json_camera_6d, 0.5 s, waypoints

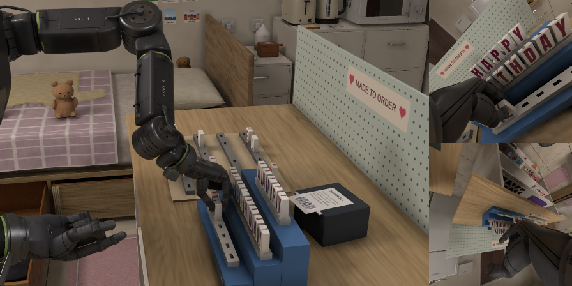R -138 121 753, 96 -28 2, 9 39 92, 29, tips 12 11 104, 12 68 105, 5 37 62, -9 34 56, -18 33 50. L 6 130 1151, 14 90 41, -95 24 -20, 7, tips 12 -29 103, 21 -48 106, 5 -49 105, -8 -36 47, -18 -35 43. Base. Camera 627, 1 -92 -38
{"right": {"position": [-0.138, 0.121, 0.753], "rotation": [0.264, 0.878, -0.398, 0.092, 0.388, 0.917], "gripper": 0.029, "thumb": [0.012, 0.011, 0.104], "index": [0.012, 0.068, 0.105], "middle": [0.005, 0.037, 0.062], "ring": [-0.009, 0.034, 0.056], "little": [-0.018, 0.033, 0.050]}, "left": {"position": [0.006, 0.130, 1.151], "rotation": [0.277, 0.367, -0.888, -0.950, 0.240, -0.197], "gripper": 0.007, "thumb": [0.012, -0.029, 0.103], "index": [0.021, -0.048, 0.106], "middle": [0.005, -0.049, 0.105], "ring": [-0.008, -0.036, 0.047], "little": [-0.018, -0.035, 0.043]}, "base": [0.000, 0.000, 0.000]}

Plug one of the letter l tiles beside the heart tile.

{"right": {"position": [-0.133, 0.122, 0.753], "rotation": [0.262, 0.880, -0.397, 0.088, 0.388, 0.917], "gripper": 0.029, "thumb": [0.012, 0.011, 0.104], "index": [0.013, 0.068, 0.105], "middle": [0.005, 0.037, 0.062], "ring": [-0.009, 0.034, 0.055], "little": [-0.018, 0.033, 0.050]}, "left": {"position": [0.008, 0.125, 1.151], "rotation": [0.276, 0.373, -0.886, -0.953, 0.227, -0.201], "gripper": 0.000, "thumb": [0.021, -0.073, 0.071], "index": [0.013, -0.020, 0.090], "middle": [0.004, -0.025, 0.089], "ring": [-0.008, -0.037, 0.047], "little": [-0.018, -0.035, 0.043]}, "base": [0.000, 0.000, 0.000]}
